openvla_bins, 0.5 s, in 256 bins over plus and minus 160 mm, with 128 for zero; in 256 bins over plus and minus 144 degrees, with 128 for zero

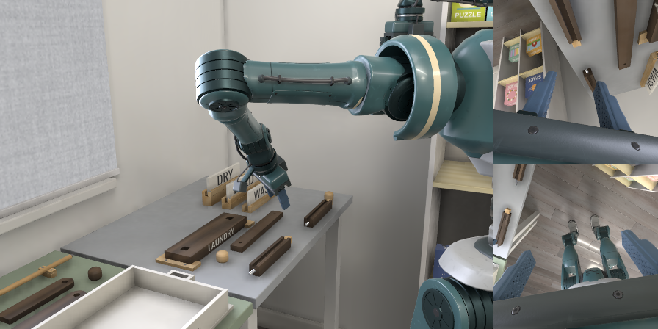R 407 -240 1238, 2 96 26, 98 -7 21, 110. L 78 83 1208, 30 67 68, -53 -48 70, 48. Base. Camera 560, -2 -96 -26

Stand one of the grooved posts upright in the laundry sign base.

128 128 128 128 128 128 255 133 171 152 127 116 109 112 128 128 128
